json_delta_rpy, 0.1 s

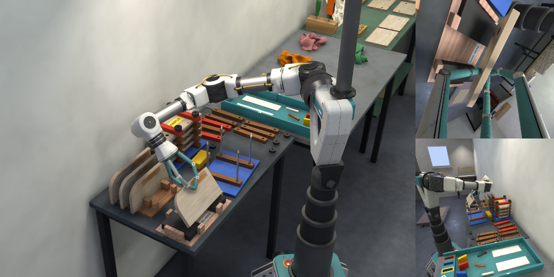R 514 30 138, -54 42 -73, -58 45 68, 7, tips 0 -14 196, 5 7 197, -1 8 196. Base. Camera 608 1574 1437, -8 -82 -57, -100 10 0

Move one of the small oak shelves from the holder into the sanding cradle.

{"arm": {"position": {"x": -0.2, "y": 1.3, "z": -3.5}, "rotation": {"roll": -0.8, "pitch": 1.1, "yaw": -1.0}, "grip": 0.32, "thumb": {"thumb_x": 0.0, "thumb_y": -0.9, "thumb_z": 1.3}, "middle": {"middle_x": -1.1, "middle_y": 1.1, "middle_z": 0.4}}}
